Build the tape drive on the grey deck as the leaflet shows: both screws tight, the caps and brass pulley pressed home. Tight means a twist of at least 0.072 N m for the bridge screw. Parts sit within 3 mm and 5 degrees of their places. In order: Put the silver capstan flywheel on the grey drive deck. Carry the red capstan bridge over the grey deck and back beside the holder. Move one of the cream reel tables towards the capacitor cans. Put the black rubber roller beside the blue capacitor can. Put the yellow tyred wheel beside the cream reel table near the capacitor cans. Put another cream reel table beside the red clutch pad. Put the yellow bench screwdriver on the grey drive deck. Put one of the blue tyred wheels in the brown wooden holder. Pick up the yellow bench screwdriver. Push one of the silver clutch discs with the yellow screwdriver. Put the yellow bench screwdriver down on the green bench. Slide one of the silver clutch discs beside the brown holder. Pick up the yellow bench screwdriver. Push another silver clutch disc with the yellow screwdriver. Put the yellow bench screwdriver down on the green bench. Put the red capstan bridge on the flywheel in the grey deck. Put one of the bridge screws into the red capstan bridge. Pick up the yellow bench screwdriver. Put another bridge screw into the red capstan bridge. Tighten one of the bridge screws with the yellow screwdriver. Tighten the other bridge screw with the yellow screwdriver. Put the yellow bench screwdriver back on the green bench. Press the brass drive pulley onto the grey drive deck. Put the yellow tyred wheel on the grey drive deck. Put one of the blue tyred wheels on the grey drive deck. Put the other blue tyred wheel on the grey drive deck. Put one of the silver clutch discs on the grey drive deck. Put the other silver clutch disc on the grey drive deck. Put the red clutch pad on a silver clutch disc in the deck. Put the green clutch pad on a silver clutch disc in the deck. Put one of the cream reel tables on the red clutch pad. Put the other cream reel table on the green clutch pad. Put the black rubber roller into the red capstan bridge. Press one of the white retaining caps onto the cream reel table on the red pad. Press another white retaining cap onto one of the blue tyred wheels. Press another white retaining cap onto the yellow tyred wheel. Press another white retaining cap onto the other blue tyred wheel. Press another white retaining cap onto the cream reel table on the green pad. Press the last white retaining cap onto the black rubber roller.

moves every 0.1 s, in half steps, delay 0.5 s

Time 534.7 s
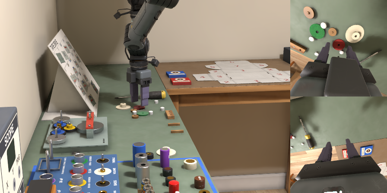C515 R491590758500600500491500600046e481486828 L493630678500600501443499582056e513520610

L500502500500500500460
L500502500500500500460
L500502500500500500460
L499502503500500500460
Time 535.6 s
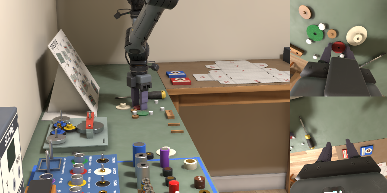C515 R491590758500600500491500600046e481486828 L493632678500600500443500582043e513521611

hold
hold
hold
L498470501
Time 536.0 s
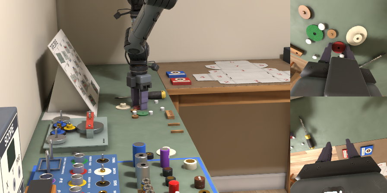C515 R491590758500600500491500600046e481486828 L493632678500600500443500582043e512521611

L497436499
L491418482e515482454
L483414466500500500500e517478449
L466430442e515476449
L453454421e505472451
L446478409e495468453
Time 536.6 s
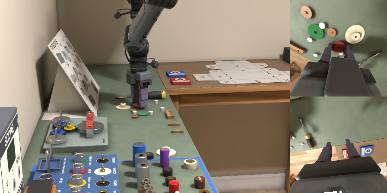C515 R491590758500600500491500600046e481486828 L492627678500600500443500582043e512520610

L444494408e489468455
L446500407e487468460
L446500407e488468462
L446500407e487468466
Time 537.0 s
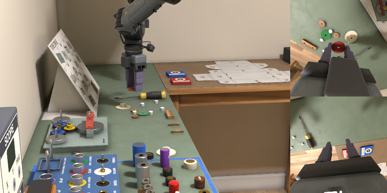C515 R491590758500600500491500600046e481486828 L486610666500600501443499582043e516514597

L445500410e487470471
L444500408e486472473
L446500409
L446500409
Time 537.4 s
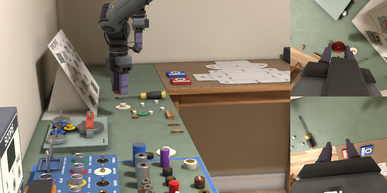C515 R491590758500600500491500600046e481486828 L473609646500600500443500582043e513507587

L445500410
L444500408
L446500407
L446500409
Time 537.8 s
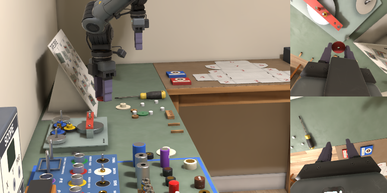C515 R491590758500600500491500600046e481486828 L462609628500600500443500582043e511502583

L445500412
L446500413
L449502417
L462512433
